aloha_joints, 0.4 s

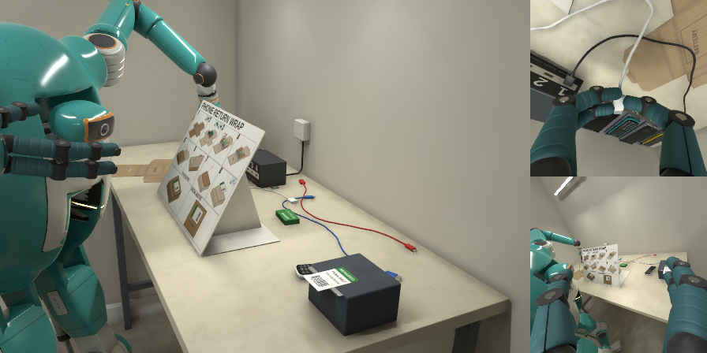R joints 22 42 40 109 -57 94 -112, 364 -309 360, 26 96 -9, 92 -28 -27, 126, tips 0 -75 146, 12 74 147, -12 74 147. L joints 77 134 -110 123 80 -50 -5, 161 608 96, 2 23 -97, -97 24 4, 5, tips 0 14 130, 12 -4 131, -12 -13 131. Torso joints 481. Base. Camera 753 -762 497, -28 90 -32, 95 30 1
[1.340, 2.339, -1.922, 2.150, 1.389, -0.879, -0.081, 0.04, 0.000, 0.014, 0.130, 0.012, -0.004, 0.131, -0.012, -0.013, 0.131, 0.390, 0.735, 0.691, 1.900, -0.989, 1.644, -1.954, 1.00, 0.000, -0.075, 0.146, 0.012, 0.074, 0.147, -0.012, 0.074, 0.147, 0.481, 0.000, 0.000, 0.000]

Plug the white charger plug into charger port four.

[1.370, 2.133, -1.848, 2.086, 1.549, -0.875, -0.515, 0.00, 0.000, 0.007, 0.126, 0.012, 0.002, 0.128, -0.012, -0.006, 0.128, 0.389, 0.733, 0.690, 1.898, -0.990, 1.645, -1.956, 1.00, 0.000, -0.075, 0.146, 0.012, 0.074, 0.147, -0.012, 0.074, 0.147, 0.481, 0.000, 0.000, 0.000]
